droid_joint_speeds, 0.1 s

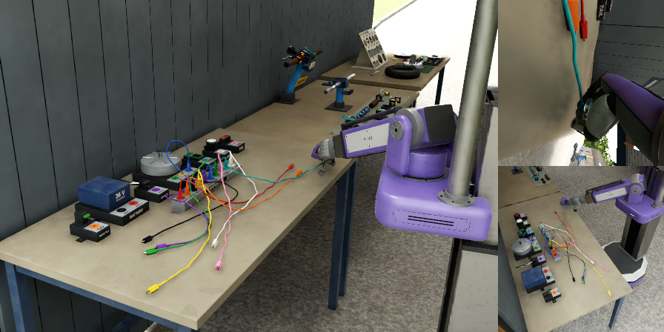R joints 50 65 49 -84 -23 33, 387 -556 24, -37 -72 -59, 86 -50 7, 0, tips 18 35 104, 18 61 104, 7 33 74, -8 29 67, -17 31 60. Torso joints 693. Base. Camera 88 1493 805, 28 -89 -37, -95 -30 1

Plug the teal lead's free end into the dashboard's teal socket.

[0.00, 0.05, -0.013, 0.12, -0.01, -0.13, 1.00, 0.000, 0.020, -0.011, 0.000, -0.031, -0.011, 0.000, -0.004, -0.020, 0.009, -0.008, -0.016, 0.005, 0.000, -0.014, 0.000, 0.000, 0.000, 0.00]
